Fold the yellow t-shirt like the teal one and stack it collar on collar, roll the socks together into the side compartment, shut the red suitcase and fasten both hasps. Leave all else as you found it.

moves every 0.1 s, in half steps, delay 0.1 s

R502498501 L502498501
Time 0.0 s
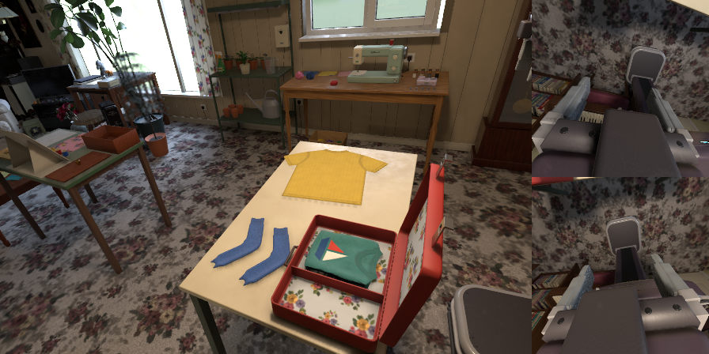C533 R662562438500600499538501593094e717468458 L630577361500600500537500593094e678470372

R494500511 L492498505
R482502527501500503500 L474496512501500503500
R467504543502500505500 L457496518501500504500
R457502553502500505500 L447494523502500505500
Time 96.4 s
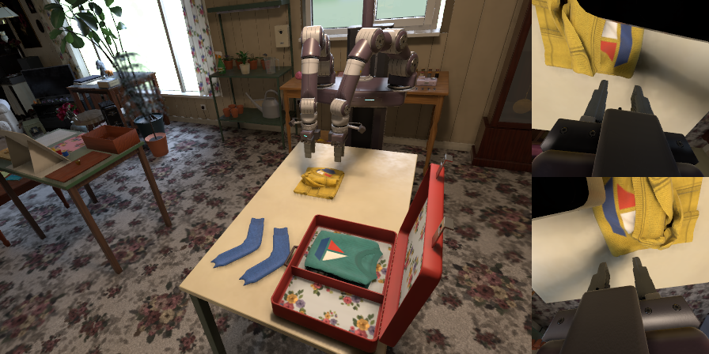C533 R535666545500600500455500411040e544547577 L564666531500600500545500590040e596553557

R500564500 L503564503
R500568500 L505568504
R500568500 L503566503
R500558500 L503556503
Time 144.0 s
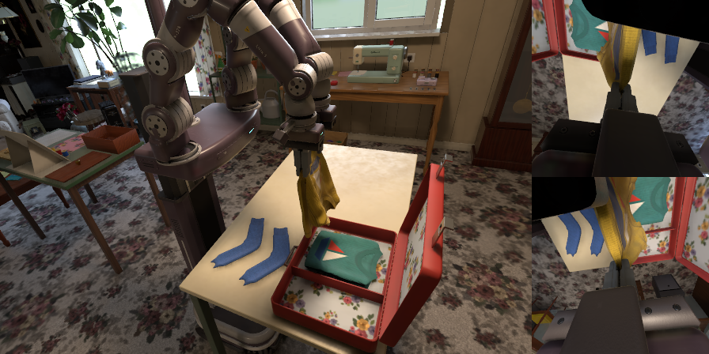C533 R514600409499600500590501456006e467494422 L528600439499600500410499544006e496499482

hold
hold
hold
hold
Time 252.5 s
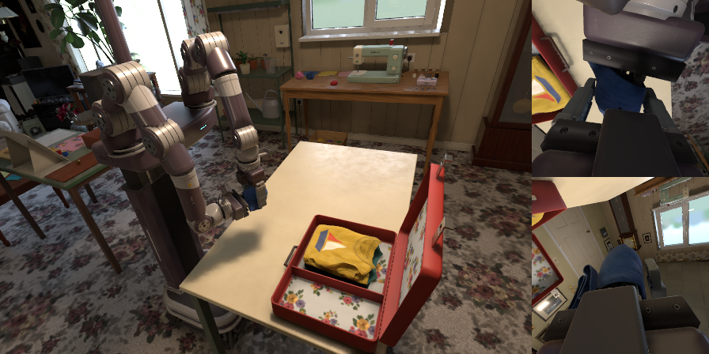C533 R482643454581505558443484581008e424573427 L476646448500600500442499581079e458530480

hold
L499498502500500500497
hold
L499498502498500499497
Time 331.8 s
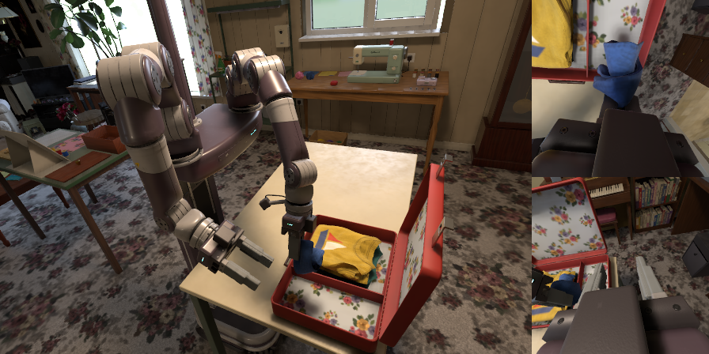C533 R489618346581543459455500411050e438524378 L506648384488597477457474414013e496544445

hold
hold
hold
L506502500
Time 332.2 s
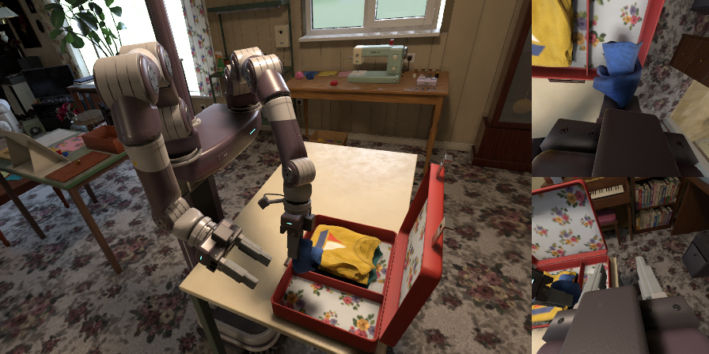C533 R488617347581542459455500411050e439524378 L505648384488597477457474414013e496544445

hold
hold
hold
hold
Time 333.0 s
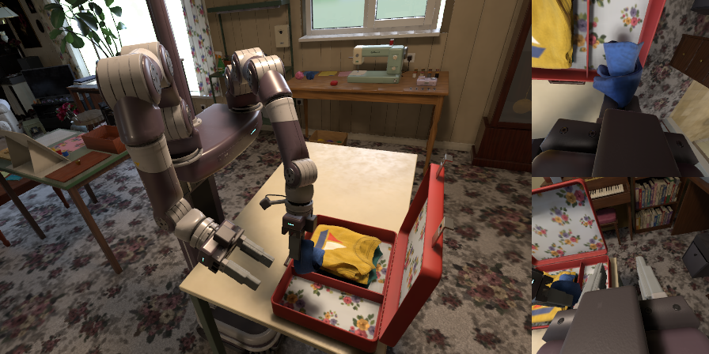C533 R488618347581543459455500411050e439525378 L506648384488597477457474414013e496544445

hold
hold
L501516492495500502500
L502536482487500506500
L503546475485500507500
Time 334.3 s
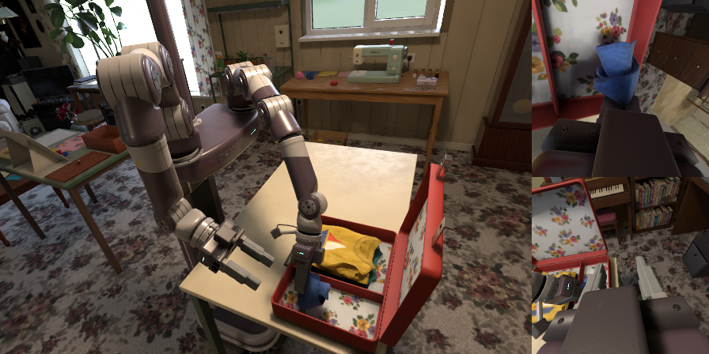C533 R488618347581543459455500411050e439524378 L507670371477586454462449423013e500575445

L499540496485500505500
L500534500488498504500
L499530504492498504500
L499516504495500502500
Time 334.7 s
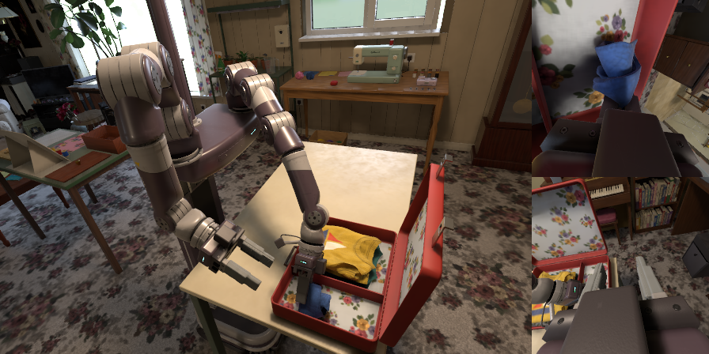C533 R488618347581543459455500411050e439524378 L507678370474581448464442427013e501586448

hold
hold
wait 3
L501498503
L501502503
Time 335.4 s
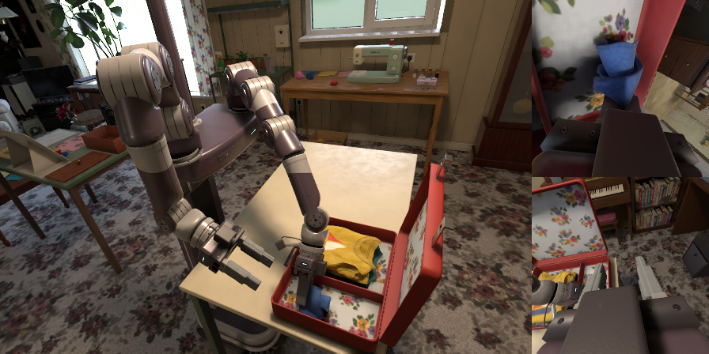C533 R488618347581543459455500411050e439525378 L507679370474581447464441428013e501587449

L503506503
L503508503
L502508505
L502508507
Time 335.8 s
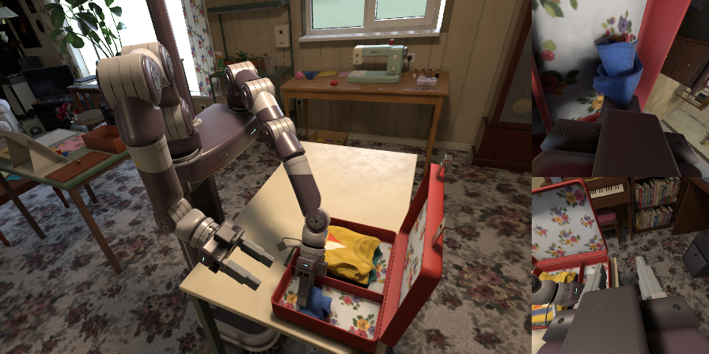C533 R488618347581543459455500411050e439525378 L508681370474581447464441428013e501590450

L504508508
L504506508
L503506510
L501504509
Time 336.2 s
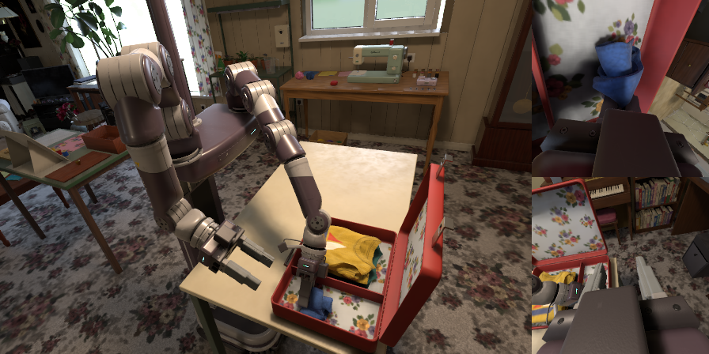C533 R488618347581543459455500411050e439525378 L508683371474581447464441428013e502592451

hold
hold
hold
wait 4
L499496504
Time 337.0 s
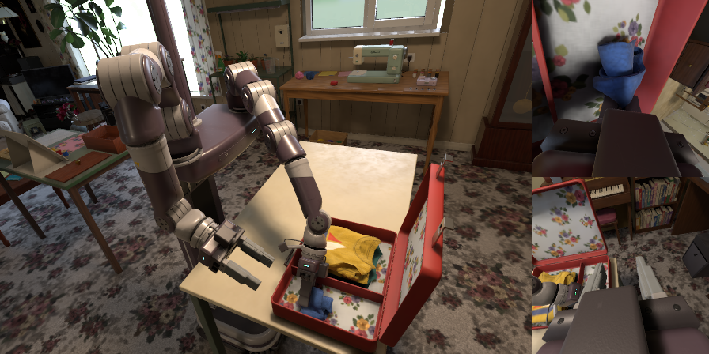C533 R488618347581543459455500411050e439525378 L508684372474581447464441428013e502592451

hold
hold
hold
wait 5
L499496504500500500513
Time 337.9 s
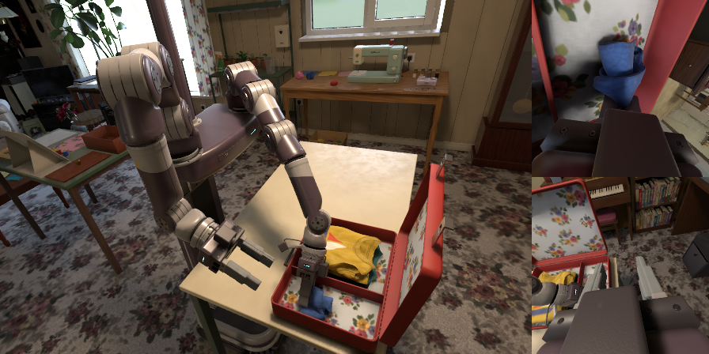C533 R488618347581543459455500411050e439525378 L508683372474581447464441428013e502592451

hold
L500494506
L503492510
L504490512
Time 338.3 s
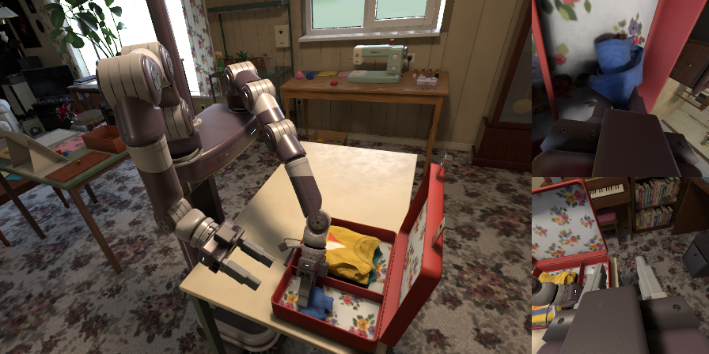C533 R488618347581543459455500411050e439525378 L509683372474581447464441428026e502590451

L503494514
L502494513
L502492513
L502492513
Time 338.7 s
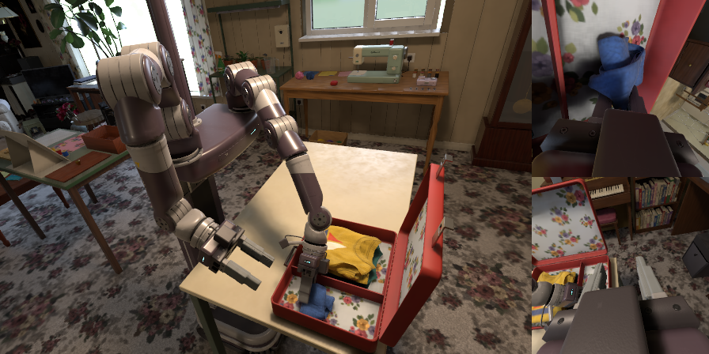C533 R488618347581543459455500411050e439525378 L509682375474581447464441428026e503587451

L502492513
L502492511
L504490512
L502490511
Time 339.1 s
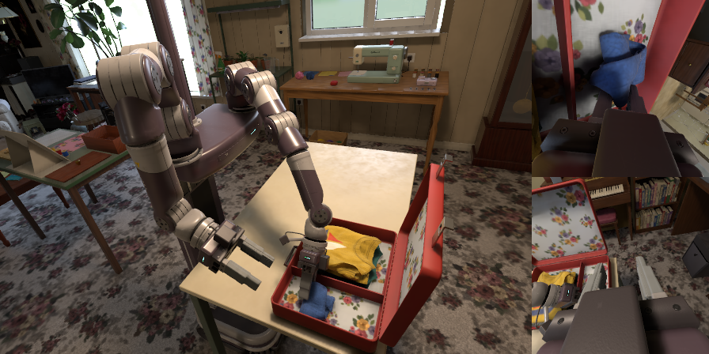C533 R488618347581543459455500411050e439525378 L510681377474581447464441428026e504585451

L502490511
L502492511
L502490511
L500490511
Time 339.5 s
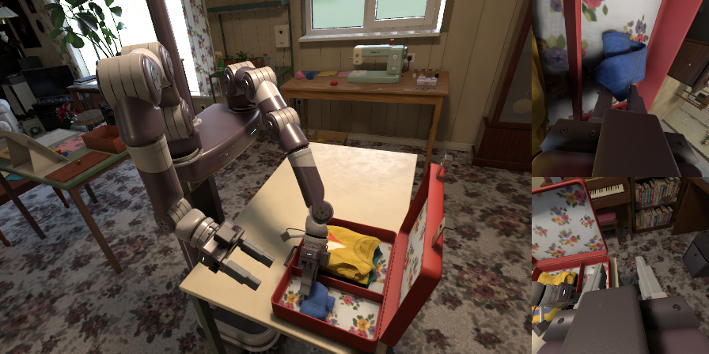C533 R488618347581543459455500411050e439525378 L511679378474581447464441428026e504583452

L501490509
L500494506
hold
L499498504
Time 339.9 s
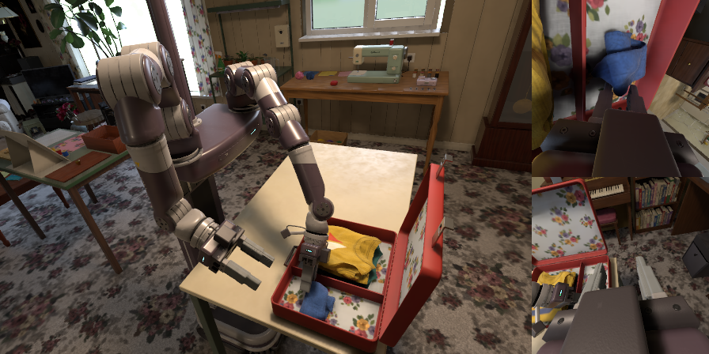C533 R488618347581543459455500411050e439525378 L511678380474581447464441428026e505580452

hold
hold
L498490510501500498514
L498484516
L497478520500500500500
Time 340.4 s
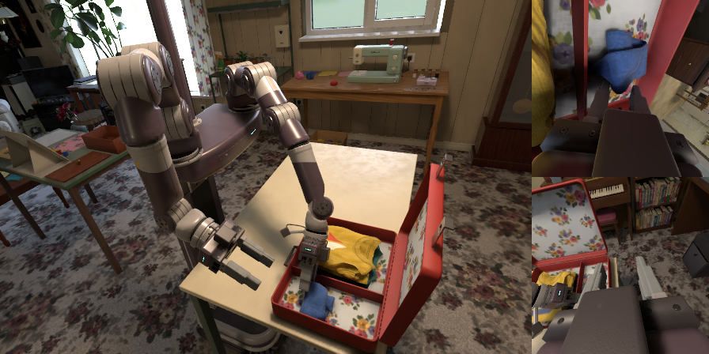C533 R488618347581543459455500411050e439525378 L511676381474581447463442428040e505578453

L496476522
L502468524504500495500
L508462524508500490500
L511458521510500489500
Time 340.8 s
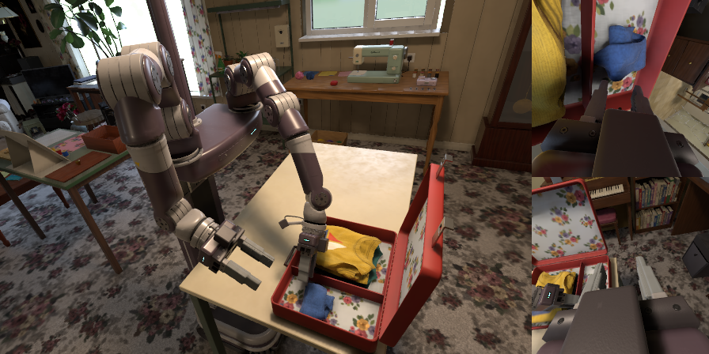C533 R488618347581543459455500411050e439525378 L511671385477583449462444426040e505569454

L511456521510500489500
L511456521509500488500
L511456523509500488500
L511456523510500489500
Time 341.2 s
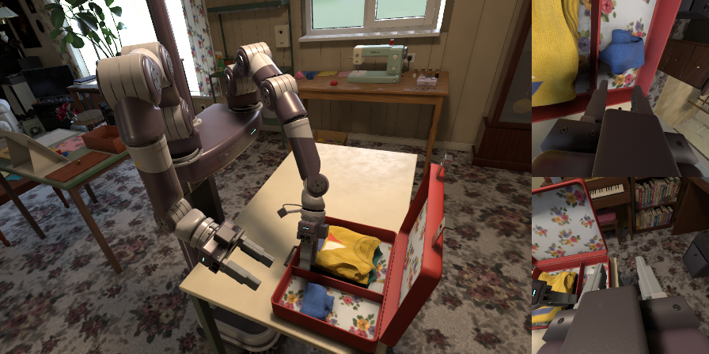C533 R488618347581543459455500411050e439525378 L514663389483587454459451423040e504559453

L510460520510500491500
L505474515506500494500
hold
hold
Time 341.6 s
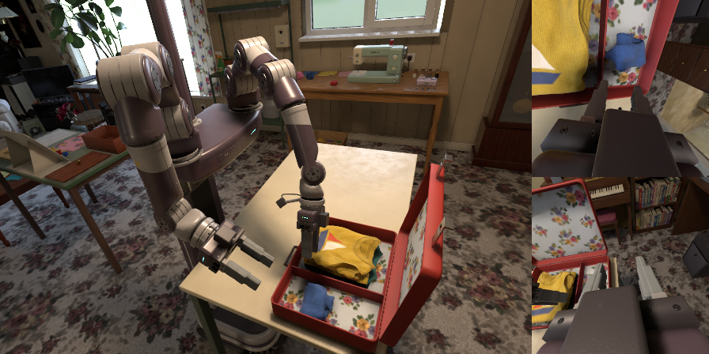C533 R488618347581543459455500411050e439525378 L515657392488590459456458420040e503549453

L499498502
L499498502501500498540
L499502496502500494540
L498506487504498489540
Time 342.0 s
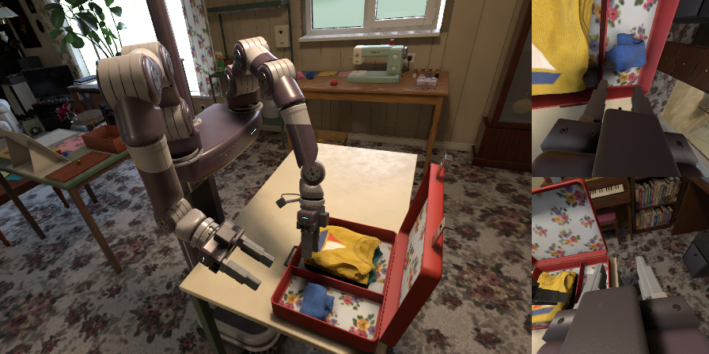C533 R488618347581543459455500411050e439525378 L516657392490591460455460420073e503549453

L499506480506496483521
L500508477508496479500
L501508475508496477500
L498506476508496479500
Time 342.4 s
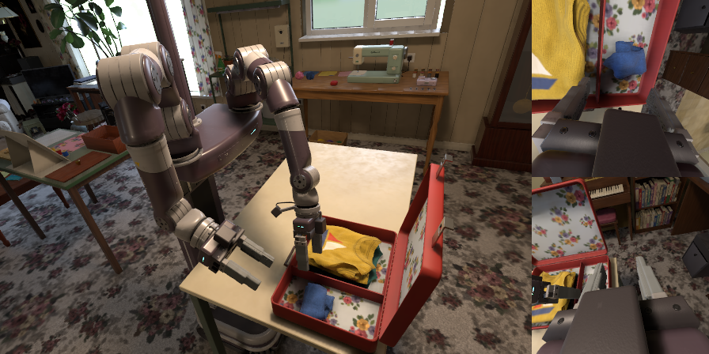C533 R488618347581543459455500411050e439525378 L516659387501593464453469417094e500549447

L494506475508496479500
L498506471509494476500
L502506471510494474500
L505506470508494473500
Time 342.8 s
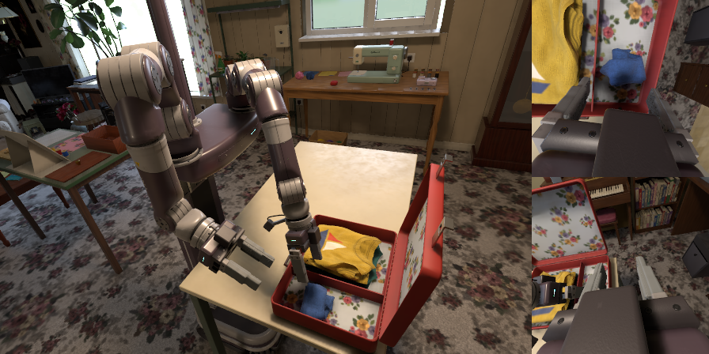C533 R488618347581543459455500411050e439524378 L515661381519594472452484414094e492554440

L503504474506496477500
L502502477505496481500
L501500485503496486500
hold
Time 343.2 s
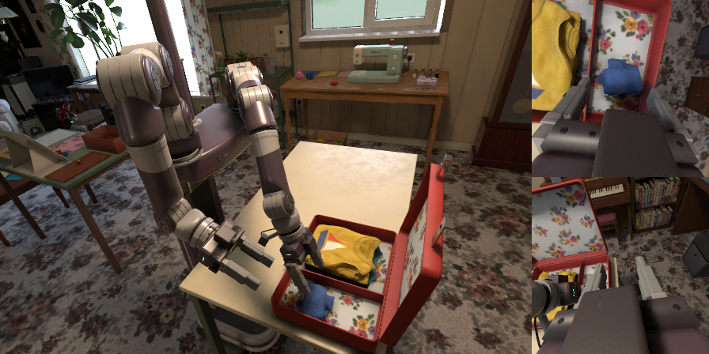C533 R488618347581543459455500411050e439524378 L516662376532592477453494412094e487561439

L500498500
L499498502501500498500
hold
hold
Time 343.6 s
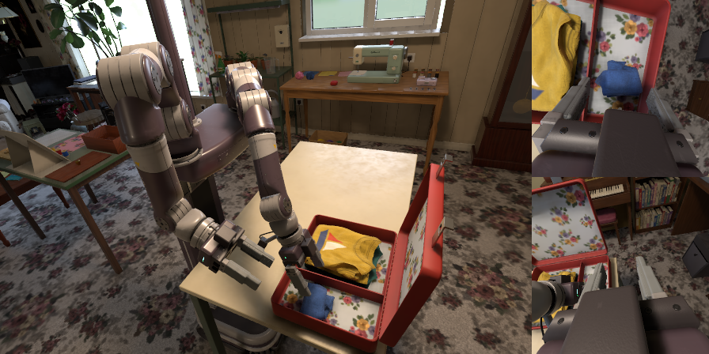C533 R488618347581543459455500411050e439525378 L516662375534591478454496412094e486563439

hold
L505512515500500500460
L513526528500500500460
L517532534503500499460
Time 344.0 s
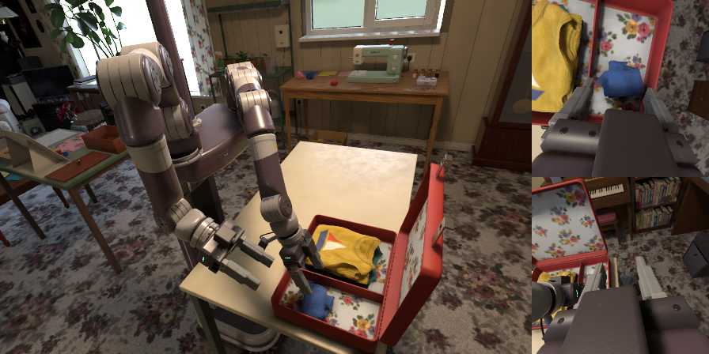C533 R488618347581543459455500411050e439525378 L516664377534591478453496412067e486563439

L517530534503498499460
L517532534503498499460
L516532531501498498485
L510534520
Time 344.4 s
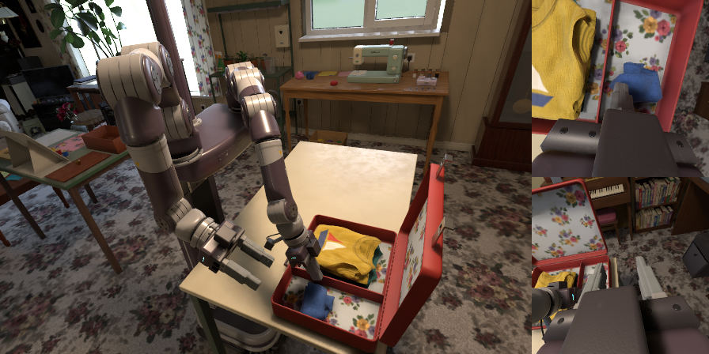C533 R488618347581543459455500411050e439525378 L521672384535591480454498411000e489567440

L505534510500500500500
L501534504
L499526502
L499514502
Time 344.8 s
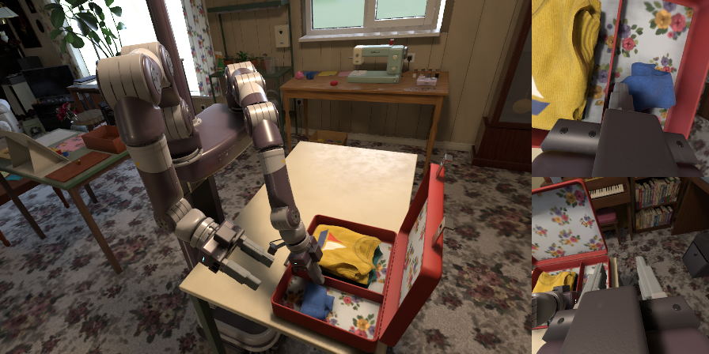C533 R488618347581543459455500411050e439525378 L521680385535591480455498411000e490575441

L499504504
hold
hold
hold
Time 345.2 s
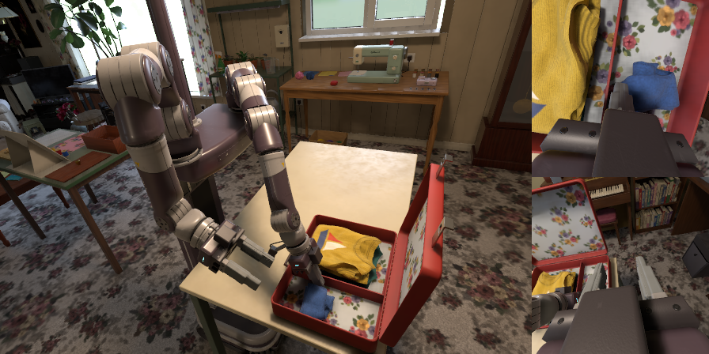C533 R488618347581543459455500411050e439525378 L521680385535591480455498411000e490575441

L499502502
L500506500
L500510500
L499508502
L499508502
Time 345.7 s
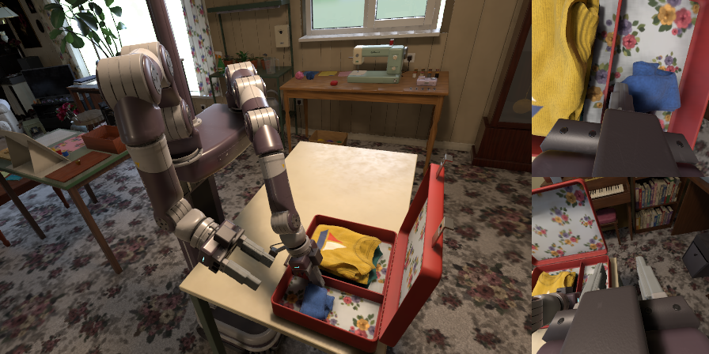C533 R488618347581543459455500411050e439525378 L521682385535591480455498411000e490578441

L499508502
L499506502
L499506502
L498504499
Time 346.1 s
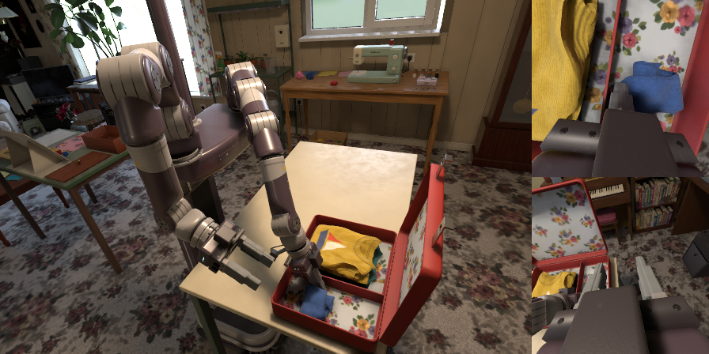C533 R488618347581543459455500411050e439525378 L521684385535591480454498411000e489580442

L495500496497502503500
L494498494494504504500
L495498492494504506500
L495498492495502507500
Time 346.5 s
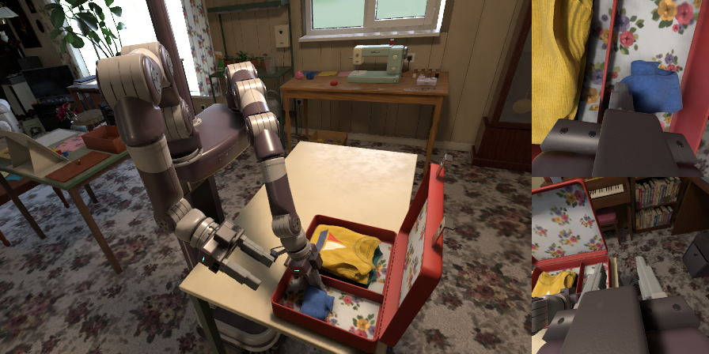C533 R488618347581543459455500411050e439525378 L521685383533592477453495412000e490581442

L495498492495502509500
L495498492493504508500
L495498492493504508500
L495498492493504508500
